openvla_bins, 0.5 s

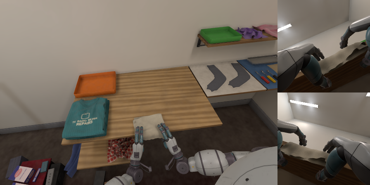R 151 265 986, -47 -58 67, -9 -72 -69, 90, tips 21 2 153, 30 113 155, 6 113 155. L 13 283 987, 11 -68 73, 5 73 68, 90, tips 21 -3 153, 30 -113 154, 6 -113 154. Base. Camera 1660, -6 -71 -71

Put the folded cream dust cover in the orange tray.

127 123 121 128 128 128 193 128 128 128 128 128 128 128 128 128 128 126 123 127 130 128 192 128 128 128 128 128 128 128 128 128 128 128 128
